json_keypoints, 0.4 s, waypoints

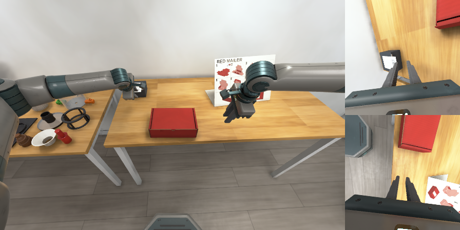R 548 -254 163, 27 0 -96, 96 1 27, 22. L 791 228 118, 63 3 -78, -77 -4 -63, 30. Base. Head 0 46. Camera 136 0 612, 69 0 -72, 0 -100 0
{"right": {"points": [516.2, -254.1, 278.3, 527.7, -254.2, 157.0, 568.6, -254.0, 168.3]}, "left": {"points": [715.1, 224.9, 210.7, 771.4, 227.0, 101.8, 810.4, 228.9, 133.6]}, "base": [0.0, 0.0, 0.000], "head": [0.000, 0.805]}

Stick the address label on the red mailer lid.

{"right": {"points": [516.4, -253.9, 278.2, 527.9, -253.9, 156.9, 568.7, -253.7, 168.2]}, "left": {"points": [732.8, 249.7, 194.0, 796.3, 251.9, 89.2, 833.1, 253.8, 123.6]}, "base": [-0.1, 0.0, 0.000], "head": [-0.001, 0.804]}
